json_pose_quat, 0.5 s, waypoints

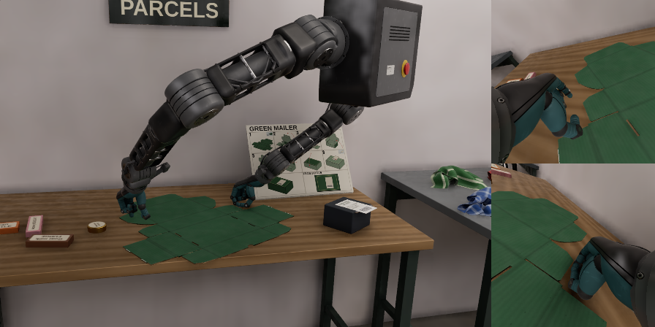R 459 -44 -6, 4 24 -97, 100 1 5, 0, tips 16 41 104, 20 50 106, 7 45 63, -10 43 56. L 509 384 71, -5 -24 -97, -99 13 2, 31, tips 16 -24 107, 15 -95 126, 6 -44 74, -10 -40 66. Base. Camera -553 1281 597, 58 -78 -25, -80 -60 3
{"right": {"position": [0.459, -0.044, -0.006], "rotation": [0.067, -0.695, -0.709, -0.101], "gripper": 0.000, "thumb": [0.016, 0.041, 0.104], "index": [0.020, 0.050, 0.106], "middle": [0.007, 0.045, 0.063], "ring": [-0.010, 0.043, 0.056]}, "left": {"position": [0.509, 0.384, 0.071], "rotation": [0.097, 0.654, -0.747, 0.074], "gripper": 0.031, "thumb": [0.016, -0.024, 0.107], "index": [0.015, -0.095, 0.126], "middle": [0.006, -0.044, 0.074], "ring": [-0.010, -0.040, 0.066]}, "base": [0.000, 0.000, 0.000]}

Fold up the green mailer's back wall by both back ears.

{"right": {"position": [0.459, -0.045, -0.010], "rotation": [0.067, -0.695, -0.709, -0.100], "thumb": [0.019, 0.051, 0.099], "index": [0.022, 0.041, 0.100], "middle": [0.007, 0.046, 0.060], "ring": [-0.010, 0.044, 0.054]}, "left": {"position": [0.528, 0.378, 0.037], "rotation": [0.084, 0.567, -0.815, 0.087], "thumb": [0.016, -0.018, 0.107], "index": [0.015, -0.087, 0.121], "middle": [0.006, -0.043, 0.075], "ring": [-0.010, -0.040, 0.067]}}
